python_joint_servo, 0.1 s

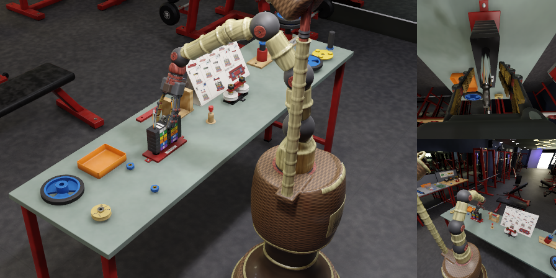R joints -7 6 25 95 31 54 -98, 569 186 147, 2 43 -90, -100 6 0, 65. Torso joints 100. Base. Camera -687 1802 1463, 44 -69 -57, -84 -54 1
arm.servo_j([-0.125, 0.096, 0.433, 1.658, 0.546, 0.941, -1.709])
arm.gripper.move(0.065)
torso.move(0.100)
base.move(0.000, 0.000, 0.000)

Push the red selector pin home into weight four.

arm.servo_j([-0.124, 0.096, 0.432, 1.659, 0.544, 0.943, -1.707])
arm.gripper.move(0.064)
